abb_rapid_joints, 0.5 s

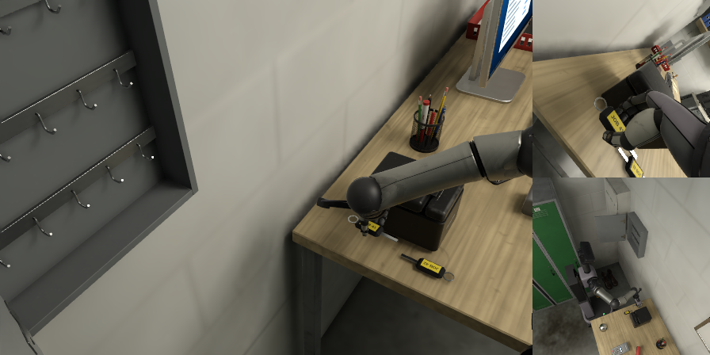R joints 123 66 33 104 63 81 -57, 455 -400 80, 0 0 -100, 13 -99 0, 30, tips 13 16 104, 18 59 105, 3 56 105, -11 54 101. Torso joints 765. Camera 181 286 868, 47 -58 -66, -81 -58 -6
MoveAbsJ [123.5,66.4,33.5,104.4,62.7,80.5,-56.6], vmax, fine, tool0;
g_MoveTo 29.5;
Set_thumb [13.3,15.5,104.2];
Set_index [17.8,58.8,105.1];
Set_middle [3.0,56.5,105.1];
Set_ring [-10.6,54.4,101.4];
Set_torso [765.2];

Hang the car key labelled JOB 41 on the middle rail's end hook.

MoveAbsJ [128.9,68.1,34.0,105.8,64.5,84.9,-60.2], vmax, fine, tool0;
g_MoveTo 14.6;
Set_thumb [14.1,29.8,101.4];
Set_index [17.6,50.3,103.1];
Set_middle [3.3,52.1,103.0];
Set_ring [-10.5,52.8,100.9];
